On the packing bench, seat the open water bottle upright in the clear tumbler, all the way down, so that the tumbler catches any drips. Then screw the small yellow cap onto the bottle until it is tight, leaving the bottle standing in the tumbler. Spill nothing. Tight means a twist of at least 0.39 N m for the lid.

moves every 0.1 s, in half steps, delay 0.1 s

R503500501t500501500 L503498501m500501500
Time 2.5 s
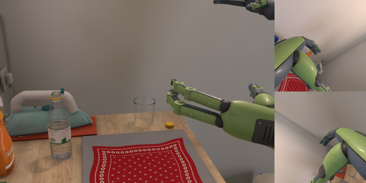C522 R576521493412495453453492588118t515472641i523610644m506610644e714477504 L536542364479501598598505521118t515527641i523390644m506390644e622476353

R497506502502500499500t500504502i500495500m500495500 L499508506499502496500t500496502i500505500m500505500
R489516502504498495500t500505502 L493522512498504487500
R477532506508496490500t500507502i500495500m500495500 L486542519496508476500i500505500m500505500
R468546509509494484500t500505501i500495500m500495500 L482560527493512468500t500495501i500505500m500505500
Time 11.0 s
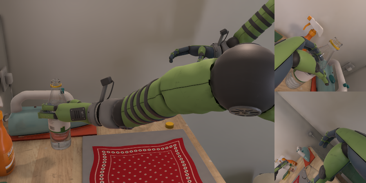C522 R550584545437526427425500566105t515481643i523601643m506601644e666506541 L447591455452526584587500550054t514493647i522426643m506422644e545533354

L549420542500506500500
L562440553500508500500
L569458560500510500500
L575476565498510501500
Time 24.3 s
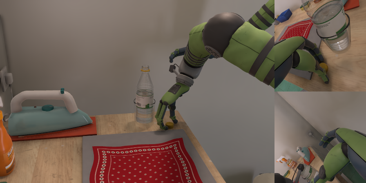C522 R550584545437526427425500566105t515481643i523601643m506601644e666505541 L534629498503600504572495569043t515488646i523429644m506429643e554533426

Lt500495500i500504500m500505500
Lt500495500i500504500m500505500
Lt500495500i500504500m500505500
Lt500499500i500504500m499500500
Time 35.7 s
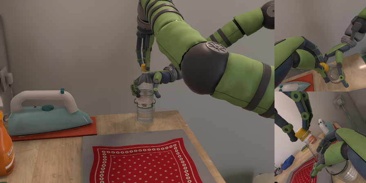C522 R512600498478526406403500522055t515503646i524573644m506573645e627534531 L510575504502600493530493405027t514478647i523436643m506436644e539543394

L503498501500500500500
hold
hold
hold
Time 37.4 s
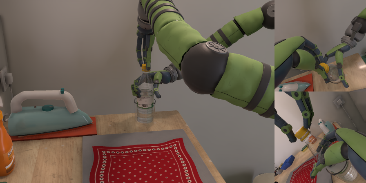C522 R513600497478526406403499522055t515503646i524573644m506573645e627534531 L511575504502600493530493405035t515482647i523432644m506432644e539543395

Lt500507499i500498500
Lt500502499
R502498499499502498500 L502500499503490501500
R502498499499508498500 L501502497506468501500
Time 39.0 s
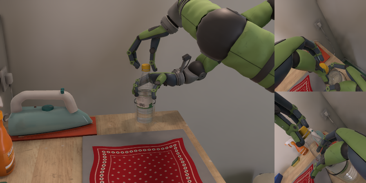C522 R510600497450526417414500551055t515503646i524572644m506573645e632527533 L510576505487599502599513490046t515490646i523429644m506429644e546527402

R499498496500518500500 L506502506496430512500
R499498496500518500500 L504502507496430512500e548494605
R501498497499518498500 L504502507494432513500e563484609
R501498497499518498500 L503500505493432512500e574486614
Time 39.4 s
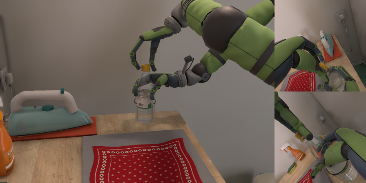C522 R509600497441525423421500561055t515503646i524572644m506573645e632524530 L510577506481598494593520531046t515490646i523429644m506429644e552528418

R501498497502518499500 L501498504493432512500e577506619
R501498497502518499500 L499500506492434510500e579528623
R501498497500518500500 L501500504492440510500e576548618
R499498498 L502498503493456507500
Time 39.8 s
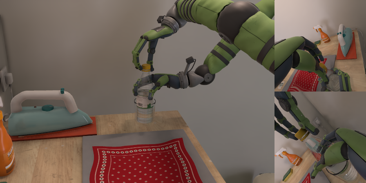C522 R508600497433526430428500569055t515503646i524572644m506573645e631521525 L510578506480596481571528565046t515490646i523429644m506429644e566527437

R501498497500508500500 L503498501496474505500e540538560
L501500497497484502500
R501498497500504500500 L501500497498488501500e529524536
R501498497500504500500 L502500499498488501500
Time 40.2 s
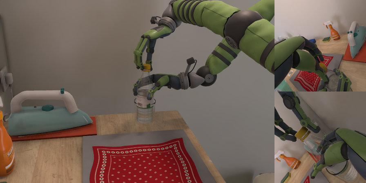C522 R508600497430526433431500572055t515503646i524572644m506573645e630520523 L510577506481595475558531576046t515490646i523429644m506429644e574534450

R501498497500504500500 L498504494496486501500e536544546
R502498499500504500500 L496506491496484501500e539562551
R502498499499504498500 L502498499499488503500e536566553
L506490506
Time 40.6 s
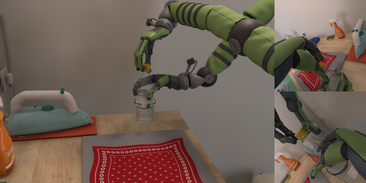C522 R508600497428525435433500574055t515503646i524572644m506573645e629519521 L509579505484594471550533580047t515491646i523429644m506429644e580540457

R502498499502504499500 Lt500499500
L503496498
R501498497500502500500 L504498495498500501500
hold
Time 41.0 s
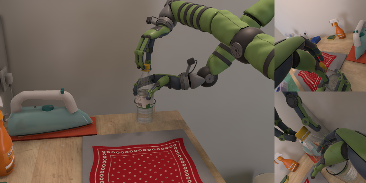C522 R508600497427526436434500575055t515503646i523572644m506573645e629519520 L510577507483594472549533581046t515490646i523429644m506429644e583547461

hold
Rt502509501i498490498m500497499
hold
hold
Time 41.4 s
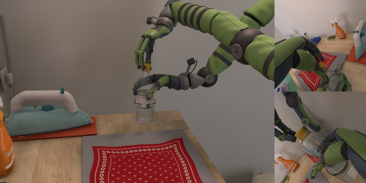C522 R508600498427525436434500575055t515502646i523572644m506573645e629519520 L510577507482594472549534581046t515490646i523429644m506429644e583548462

hold
hold
R502498496
hold
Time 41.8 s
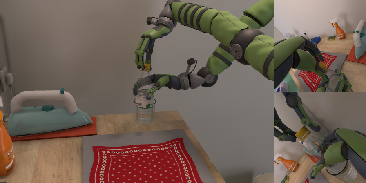C522 R508600498427525436434500575056t515502646i523572644m506573645e629519520 L510577506482594472549534581046t515490646i523429644m506429644e583548462

hold
hold
Rt502515502i499487497m500495499 Lt500496500i500504500m500504499
Rt503523503i498482496m500492498 Lt500495500i500505500m500506499
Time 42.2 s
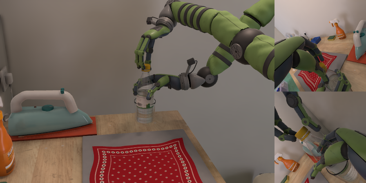C522 R508600497427525436434500575055t515502646i523572644m506573645e629519520 L510577506482594471549534581045t515489646i523429644m506429644e583548462

Lt500495500m500505500
Rt502522502i498482496 Lt500495500i500505500m500501500
Rm499492498 Lt500499500i500505500m500499500
Lt500501500
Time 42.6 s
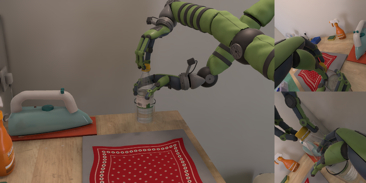C522 R508600497427525436434500575049t515508648i523572644m506572645e629519520 L510577506482594471549534581034t515483647i523435644m506433644e583548462

Lt500498500i500501500m500501500
Lt500488501i499505498m500504499
Lt500483500i499507497m500505498
Lt500484500i499509497m500506498
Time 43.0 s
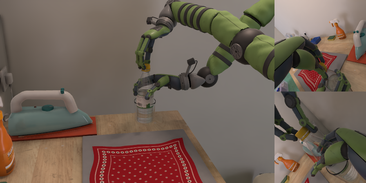C522 R508600497427525436434500575049t515508648i523572644m506572645e629519520 L510577506482594471549534581029t515480647i523437644m506433644e583548462

Lt501483500i499511497m500507498
Lt501481500i498513496m500508497
L502498496500502500500
L504496495500508500500t501479499i498515495m500511497
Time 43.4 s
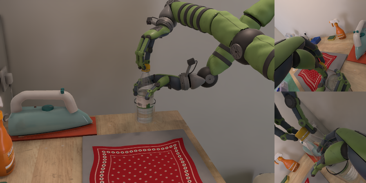C522 R508600497427525436434500575049t515508648i523572644m506572645e629519520 L510577506482594471549534580026t516476647i523438644m506433644e583548462

L506496494500514500500
L507496493500522500500t501477498i498516494m500512496
L507498493500532500500t501473497i497517493m500512495
L506498494500540500500t501471497i497518493m500513495
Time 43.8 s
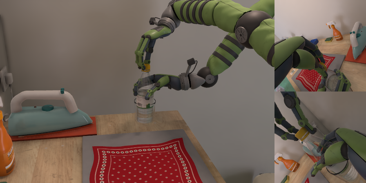C522 R508600497427525437434500575049t515507648i523572644m506572645e629519520 L510577506480594473556534575025t516477647i524439644m506434644e583535457

L507496493503544501500
L508496494502546499500
L508498494502548499500
L507498496500548500500
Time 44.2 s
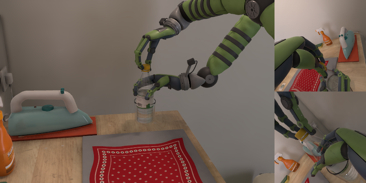C522 R508600497427525437434499575049t515507648i523572644m505572645e629519520 L510577506473594479574534558025t516476647i524439643m506434644e585517447

L506498494500548500500
L506498494500548500500
L504496492502548499500
L504496492502548499500
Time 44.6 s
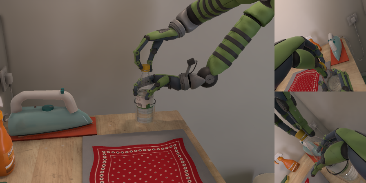C522 R508600497427525436434500575049t515507648i523572644m505572645e629519520 L511577506468594487588534534025t515476647i524439643m506434644e586505436

L504496492502548499500
L504496492500548500500
L502496492500548500500
L502496492501548502500
